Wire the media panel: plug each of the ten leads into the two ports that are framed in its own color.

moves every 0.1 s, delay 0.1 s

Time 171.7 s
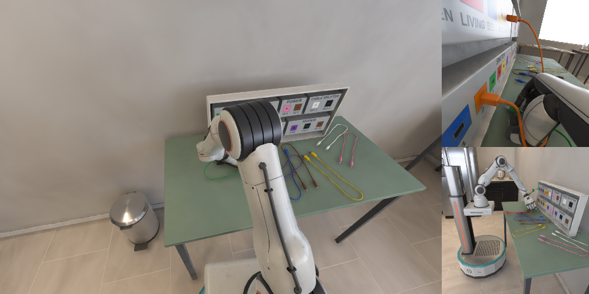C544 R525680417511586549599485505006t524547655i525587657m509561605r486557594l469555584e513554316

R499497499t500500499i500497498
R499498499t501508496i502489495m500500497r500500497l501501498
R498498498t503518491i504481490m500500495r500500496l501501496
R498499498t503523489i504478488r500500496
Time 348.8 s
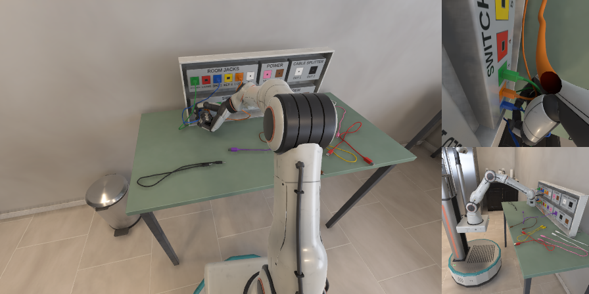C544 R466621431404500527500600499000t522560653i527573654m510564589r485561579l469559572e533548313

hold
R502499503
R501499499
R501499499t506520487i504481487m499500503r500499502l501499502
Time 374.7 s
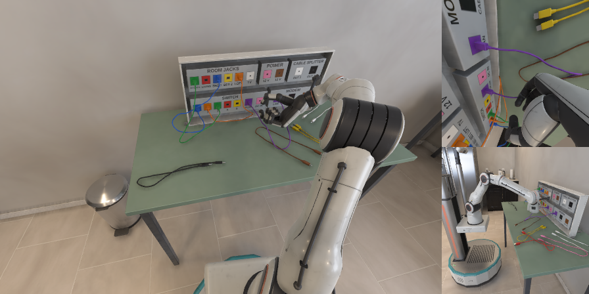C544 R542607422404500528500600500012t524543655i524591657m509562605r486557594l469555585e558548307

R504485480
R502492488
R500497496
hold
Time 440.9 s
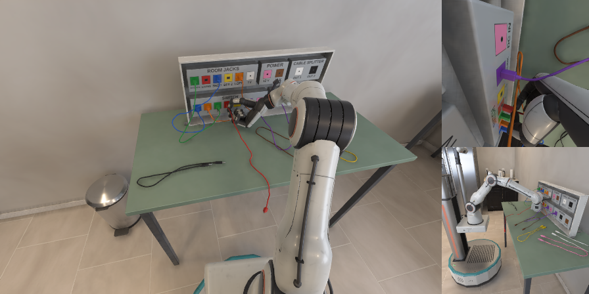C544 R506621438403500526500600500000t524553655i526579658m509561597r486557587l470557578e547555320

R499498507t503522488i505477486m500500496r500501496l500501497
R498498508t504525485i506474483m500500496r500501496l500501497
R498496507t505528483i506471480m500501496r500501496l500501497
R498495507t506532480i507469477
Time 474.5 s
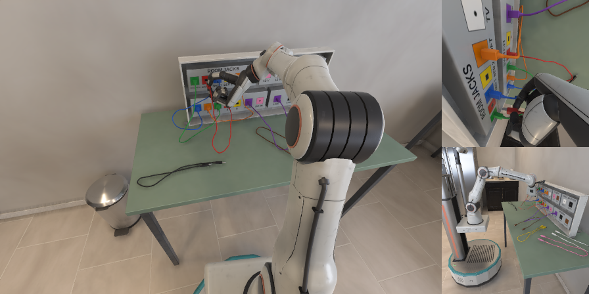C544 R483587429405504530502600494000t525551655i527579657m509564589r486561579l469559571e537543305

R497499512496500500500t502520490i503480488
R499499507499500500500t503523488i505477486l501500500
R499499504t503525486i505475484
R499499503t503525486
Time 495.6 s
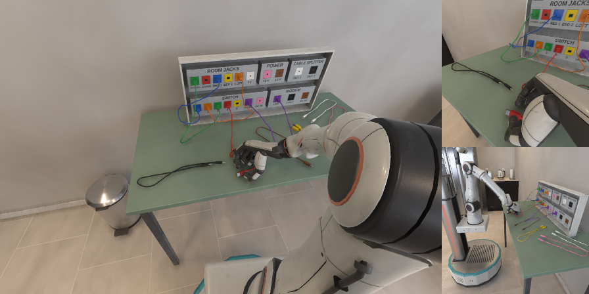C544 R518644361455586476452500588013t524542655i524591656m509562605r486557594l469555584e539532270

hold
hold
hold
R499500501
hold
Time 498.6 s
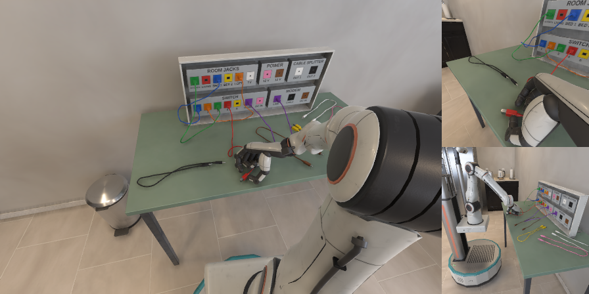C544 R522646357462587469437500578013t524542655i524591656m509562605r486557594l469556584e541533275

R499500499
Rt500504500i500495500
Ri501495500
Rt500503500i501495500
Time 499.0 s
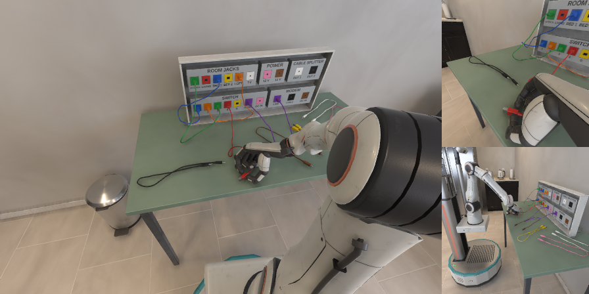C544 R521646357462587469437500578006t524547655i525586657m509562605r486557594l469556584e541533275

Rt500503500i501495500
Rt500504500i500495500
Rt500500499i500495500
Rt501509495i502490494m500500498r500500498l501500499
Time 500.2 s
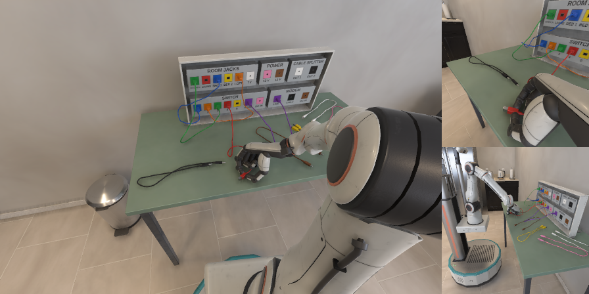C544 R521646357462587469437500578000t523551654i526579657m509561595r486557585l470558577e541533275

Rt504516492m500500496r500501496l500501497
hold
Rm500501497r499501497l500501497
R500499499
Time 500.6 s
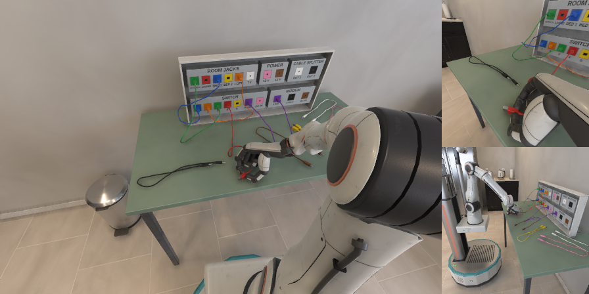C544 R521646357462587469437500578000t523551654i526579657m509561591r486558581l469559574e541533275

R500497499m500502499r499502499
R500494500
R500491500
R500488499
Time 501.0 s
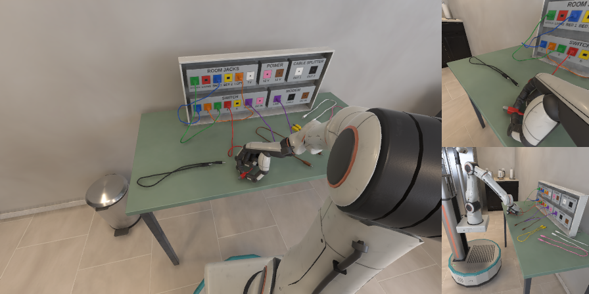C544 R521644357462587469437500578000t523551654i526579657m509563589r485560580l469559572e540533274

R500483499
R501479500
R500480500
R500483500t505516492m500501499r500501499
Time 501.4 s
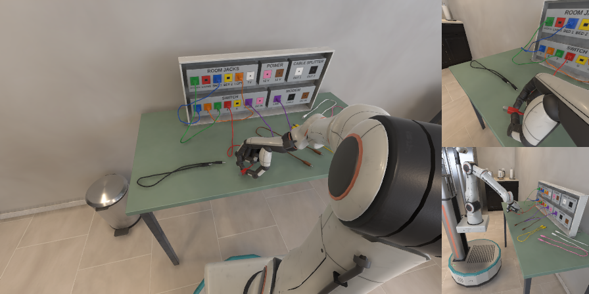C544 R521638357462587469437500578000t523551654i526579657m509563589r485560580l469559572e539532270

R500490500
hold
hold
hold
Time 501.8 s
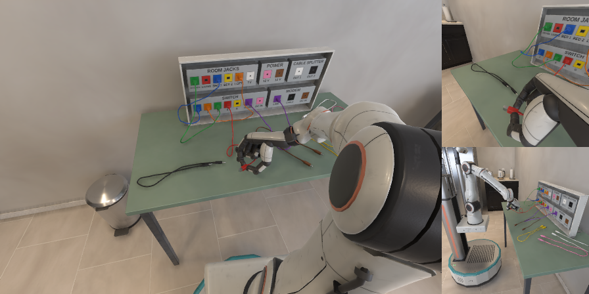C544 R521633357462587469437500578000t524550655i526579657m509564589r486561579l469559572e538532268

hold
R499496501497503498500
R497492503494507496500
R495488505492509495500t504518491i503484490
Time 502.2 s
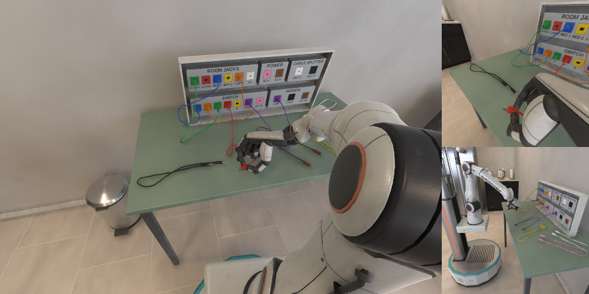C544 R521632358462586466441506581000t524550655i526579657m509564589r486561579l469559572e537532267

R494486506490511494500t504521489i504481488
R493485506489512493500t505524487i505478486
R493484506489512493500t506528484i506475483
R494484506488513494500t506531482i506472480
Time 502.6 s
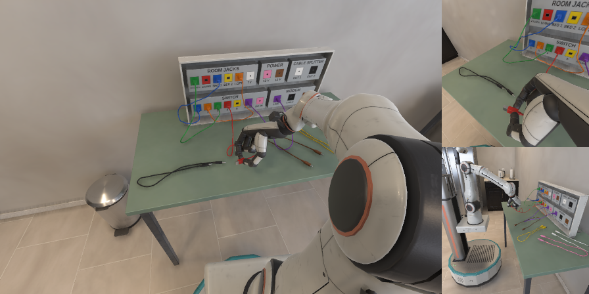C544 R518625360464584459457524587000t524551655i526579656m509564589r486561579l469559572e536532264

R494485506488513495500t506534479i507470477
R494486506488512496500
R494486506488512496500
R495486507488512497500
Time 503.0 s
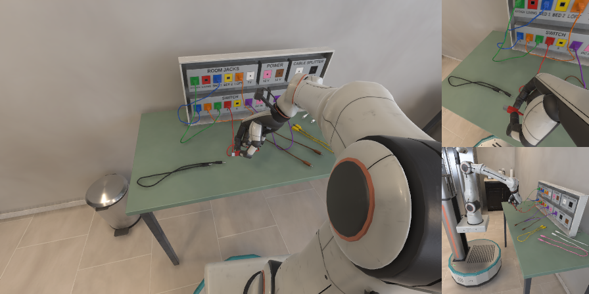C544 R515619362461578451477543587000t525551655i526579656m509564589r486561579l469559572e536532266

R495486507487512497500
R495487507487512498500
R494487507487512499500
R494488508487512500500
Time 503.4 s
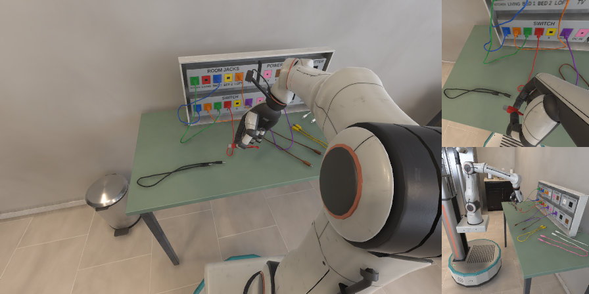C544 R512612365453569445494560580000t525551655i526579656m509564589r486561579l469559572e537532271

R494488508487512500500
R494488508487513501500
R495488508488513501500
R495489507488512502500
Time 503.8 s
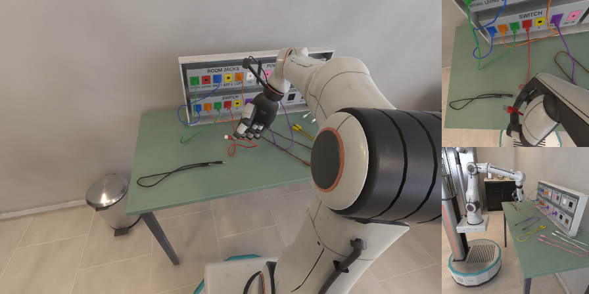C544 R509607369442558443509574566000t525551655i526579656m509564589r486561579l469559572e537533278

R494489507488512503500
R495488508487513504500
R495488507487513504500
R495489506488512504500
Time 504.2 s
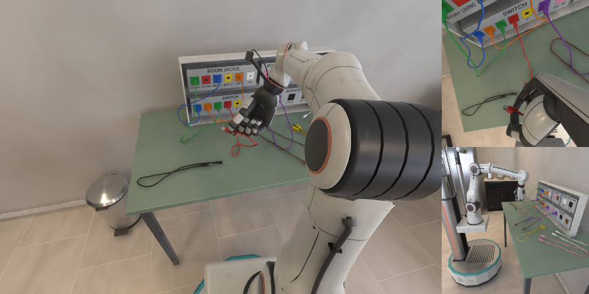C544 R506601372428544446517586548000t525551655i526579656m509564589r486561579l469559572e538535285

R495489506489511505500
R495490505490511505500
R496492504492509505500
R497493503493507504500
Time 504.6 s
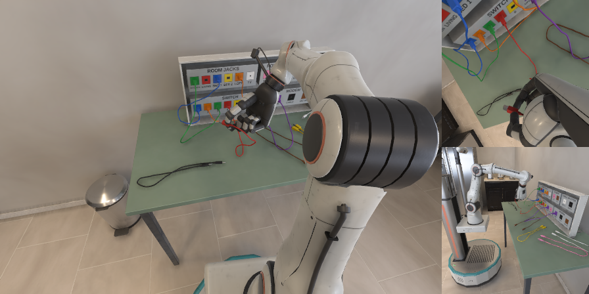C544 R503597375418531453517593532000t525551655i526579656m509564589r486561579l469559572e539536288

R498494503495506503500t506532480i507471479
R499496501497504502500t505528483i506474482m500500498r500502498l500501499
Rt505524486i505477485m500501497r500501497l500501498
R500500499t504520489i504481489r500501497
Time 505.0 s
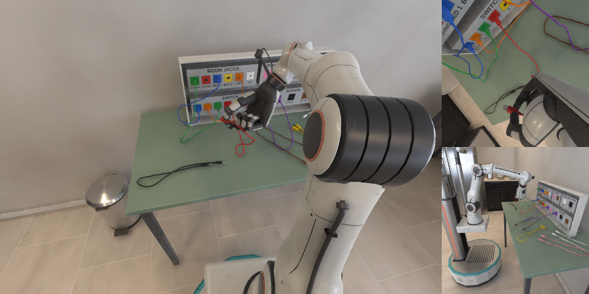C544 R502595376414526457516595526000t525551655i526579656m509565587r486562578l468560571e540536289

Rt503516492i503485492r499501499
Ri503486492m500499501l500500501
Rm500499502r500500501l501499502
hold
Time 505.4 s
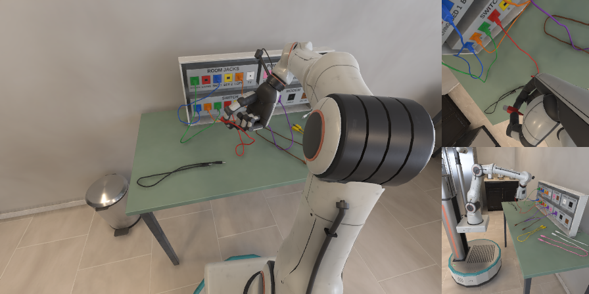C544 R502595376414526457516595526000t525551655i527579656m509564587r485562578l468560571e540536289

R500499498
hold
hold
hold
R498498505498504501500m500500501r499500501
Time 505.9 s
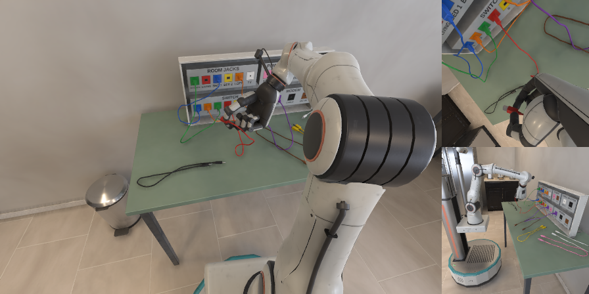C544 R502595376414527457516595526000t525551655i527579656m509564588r486562578l469560571e540536289

R496496511497509502500
R494495516496512503500
R492493518495514504500t503519490i503482489
R492493519495515504500t504523488i504479487
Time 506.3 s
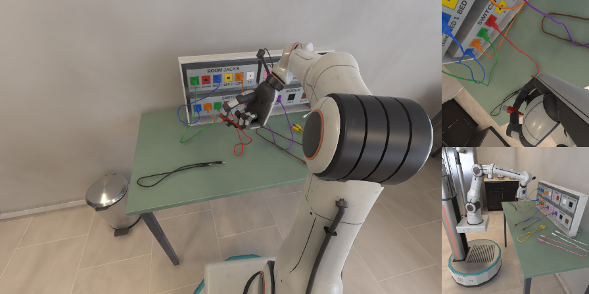C544 R499593382408522467516597519000t525551655i527579656m509564588r485562579l469560572e540537290

R491493519495516505500t505526485i505476484
R491493520495517505500t505529483i506474482
R491493520496517506500t506532480i507471479
R491492519497516506500t506534479i507470478
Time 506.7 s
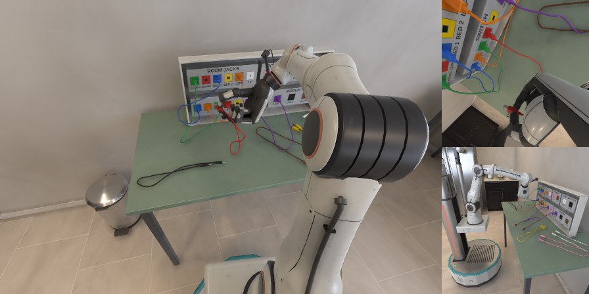C544 R495590392402513488512599508000t525551655i526579656m509564588r485562579l469560572e540537290

R490493519497517506500
R489493520497517506500
R489493523498516506500
R490496531499511504500
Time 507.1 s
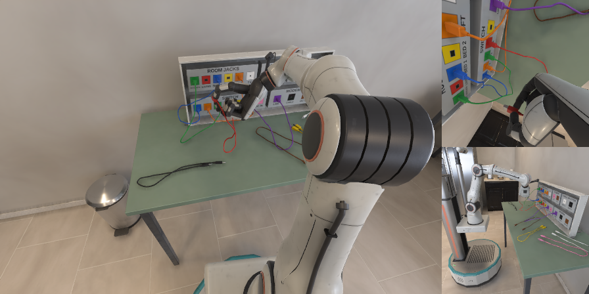C544 R490587403401504511504600501000t525551655i526579656m509564588r485562579l469560572e539536288

R490499537499507503500
R491501537
R493500531
R495500524
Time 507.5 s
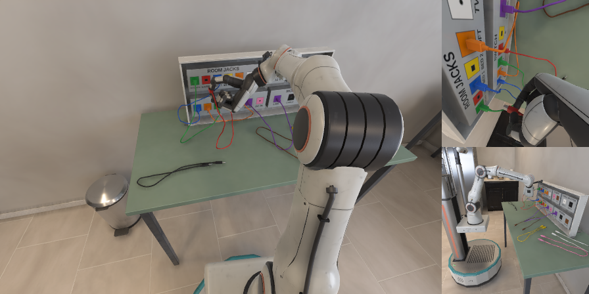C544 R486586419402500519500600499000t525551655i526579656m509564588r485562579l469560572e539541300

R496500518
R499499509
hold
R501499499t505532480i507471479
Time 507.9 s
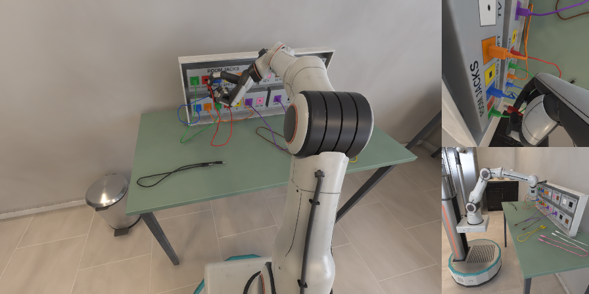C544 R484587425402500520500600499000t525551655i526579656m509564588r485562579l469560572e539543305

Rt504528483i506474482m500500498r500501498l500501499
R500499499t504524486i505478485m500501497r500501497l500501498
Rt503520489i504481489m500501497l500501498
Rt502516492i503485492m500501499
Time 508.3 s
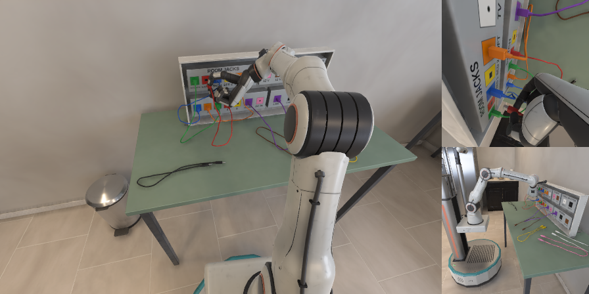C544 R484587425402500520500600500000t525551655i526579656m509565586r485562577l468561570e539543304

R499500504501501500500m500500501r500500501l501500501
R497500511503501500500
R495501515504500501500m500499502l501499502
R495500515504500501500t503517491i503484491m500499502r500500501
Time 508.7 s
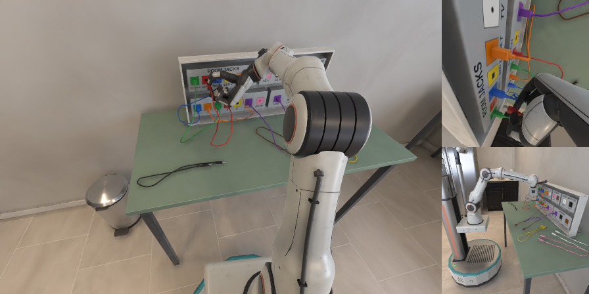C544 R483587428402500521500600502000t525550655i526579657m509565586r486562578l468561570e539544306

R497500511t503522489i505479488
R498499507t503526486i505476485
R499499504t503523488i505479487
R499498503t502519491i503482490m500500499r500500499
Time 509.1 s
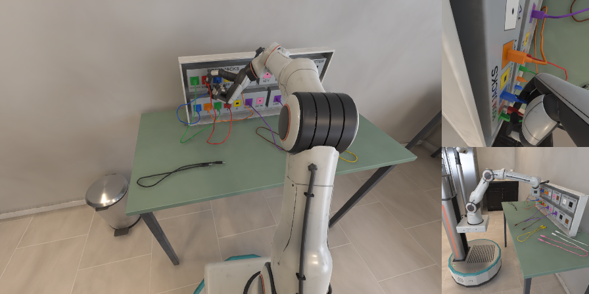C544 R482587433402498520499600505000t524551655i526579657m509564588r486562579l468560572e538547310

R500499502t502517492i503483491
Rt503518491i503482490m499500500
Rt505521489i497480488m500500501
R500499499t506523488i496479487r499500500
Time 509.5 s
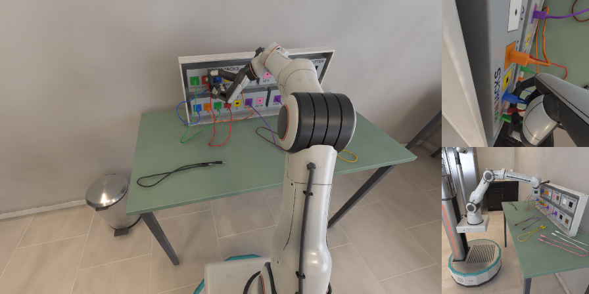C544 R481587434402498521499600505000t521552654i530579658m509564588r486562579l468560571e538547311

Rt505519491i504480488
Rt505518492i504482489
hold
hold
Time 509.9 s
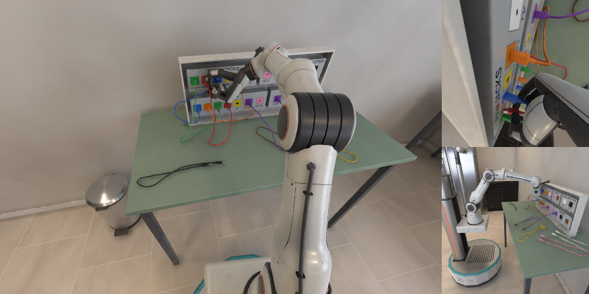C544 R481587434402498521499600505000t522551655i526579658m509564588r485562579l468560572e538547311

hold
hold
R501499497499501500500
R501499495497503499500
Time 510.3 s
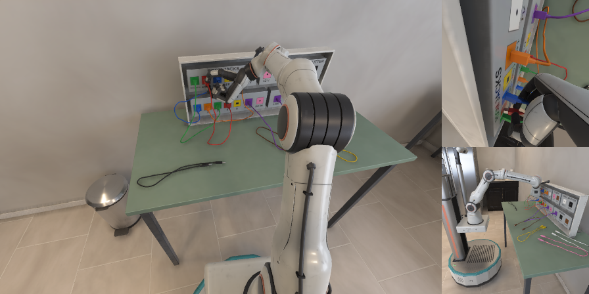C544 R481587434402498521499600505000t522551655i526579658m509564588r485562579l468560572e538547310

R500499496495504498500
R500498498495504498500
R501499499495503498500
R500499499494503498500
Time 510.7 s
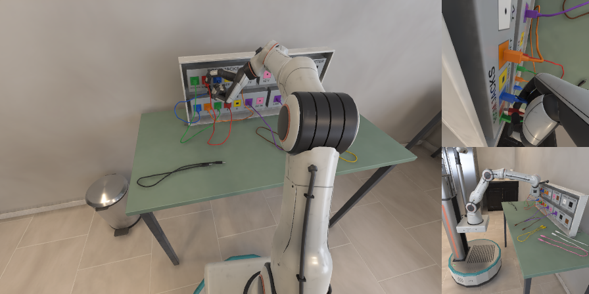C544 R482587434404502527502600498000t522551655i526579658m509564588r485562579l468560572e538546309

R500499499494504497500
R500499499495504497500t505520490i504480487
R500498499496503498500
R500499499496503498500t505518491i504482489
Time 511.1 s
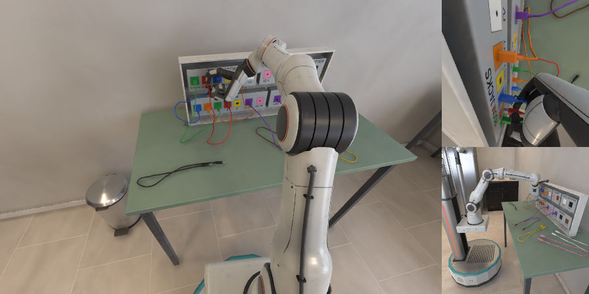C544 R482588434405508532505599489000t522551655i527579658m509564588r485562579l468560572e537545309

R500499499497502499500i503482489
hold
hold
hold
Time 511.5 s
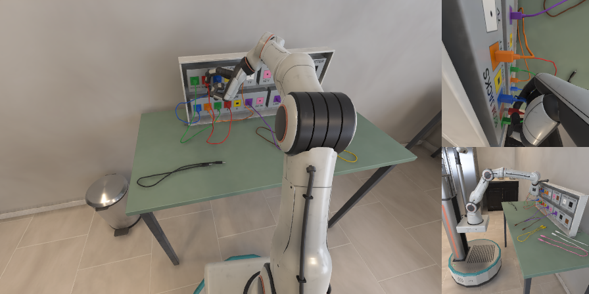C544 R481588434406510533506599486000t522551655i526579658m509564588r485562579l468560572e536545309

hold
R500499500
R500499502
R500499502
R500499502
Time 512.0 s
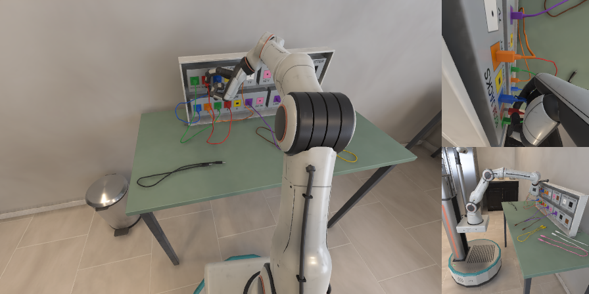C544 R481588435406511533506599486000t522551655i526579658m509564588r485562579l468560572e536546310

hold
R500499501t506521489i505479486
Rt506525487i505476484
R500498501t507528485i506473481
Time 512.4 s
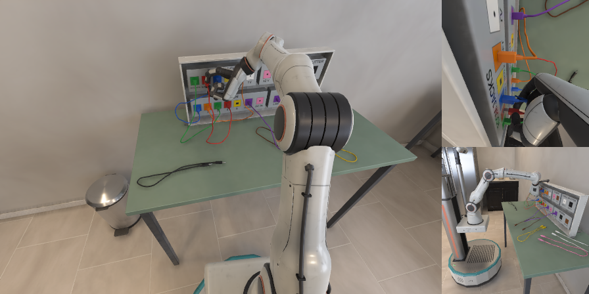C544 R481588435406510533506599486000t521551655i526579658m509564588r485562579l468560572e536546310

Rt507531482i507470478
Rt508534479i507467475
Rt509535478i508466474
hold
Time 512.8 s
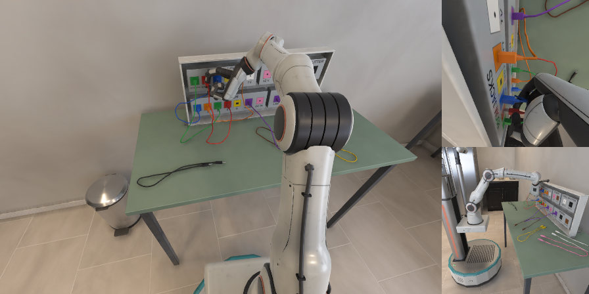C544 R481588435406511533506599486000t521552654i526579658m509564588r485562579l468560572e536546310

hold
R500499498
R501498496
Rt509534479i508466474
R502497499t508530482i507470478m500500499r500500499
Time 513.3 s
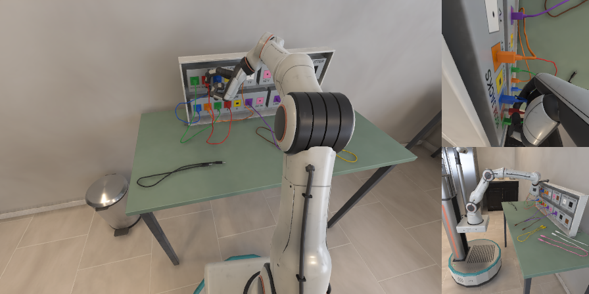C544 R482588434406510534506599486000t521552655i526579658m509564588r485562579l468560572e536546309

Rt507527485i506473481m500501497r500501497l500501498
R501499501t507523488i505477485
Rt506519491i504480488
R500499500t506518492i504482489m500500501r500500501l501500501
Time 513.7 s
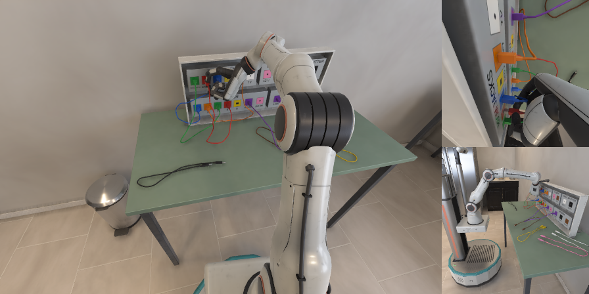C544 R482588435406510533506599486000t521551655i526579658m509565586r485562577l468561570e537546310

hold
Rm500499502l501499502
hold
hold
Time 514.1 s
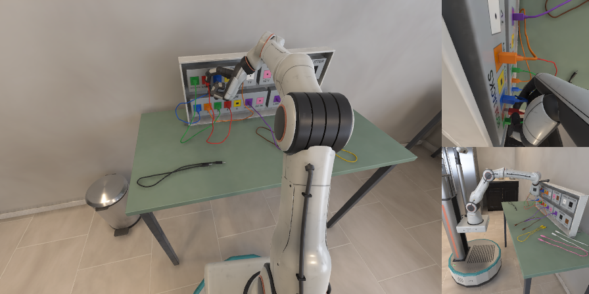C544 R482588435406510533506599486000t521551655i526579658m509564588r485562578l468560571e536546310

hold
Rm500500501r500499501
R500499500
hold
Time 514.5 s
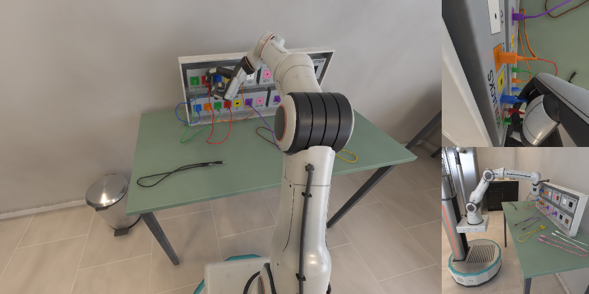C544 R482588435406510533506599486000t521551655i526579658m509564588r486561579l468560572e536546310

R500499500
R500500501t505520490i504480488
hold
Rt506523488i505477485
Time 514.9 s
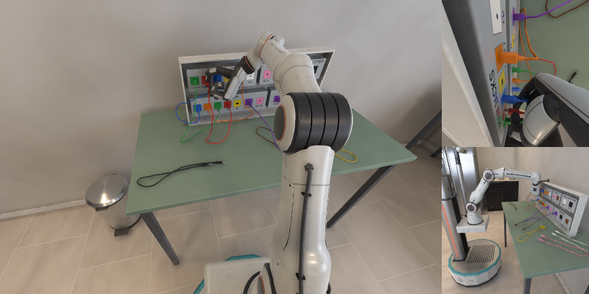C544 R482587436406510533506599486000t522551655i527579658m509564589r486561579l468560572e536547310

Rt506526485i505474482
Rt507530483i506471479
Rt508533481i507469477
hold
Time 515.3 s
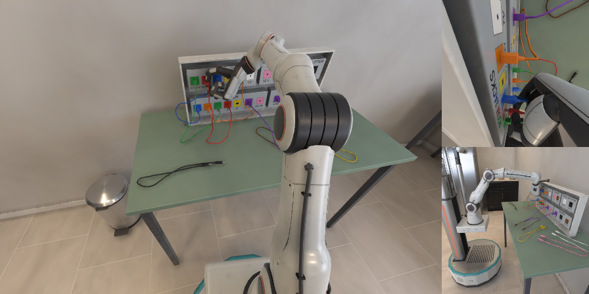C544 R482587436406510534506599486000t521551655i526579658m509564589r486561579l468560572e536547311

R500499499t509535478i508467474
R500499500i508466474
R500498501
R500499502
